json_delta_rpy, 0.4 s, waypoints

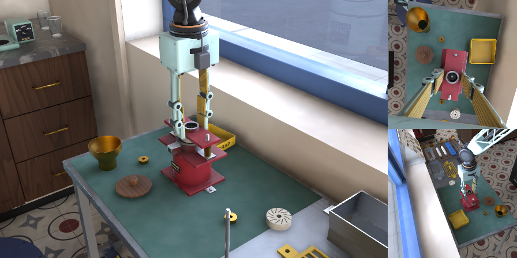R 589 -584 163, 0 0 -100, 100 1 0, 57. Base. Camera 67 -1357 677, 49 72 -49, 82 -57 -2

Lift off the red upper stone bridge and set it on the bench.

{"arm": {"position": {"x": 0.2, "y": -0.2, "z": 35.2}, "grip": 0.27}, "base": {"forward": 0.1, "left": 0.0, "turn_left": 0.0}}
